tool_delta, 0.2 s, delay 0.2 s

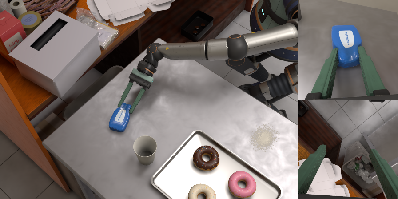R 207 1027 1247, 0 100 0, 6 0 -100, 80. L -131 1205 751, -48 39 -78, -87 -19 44, 35. Camera 1225, -3 84 54, 100 4 0

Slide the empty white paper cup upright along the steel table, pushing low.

R500500500 L463541445493498518499
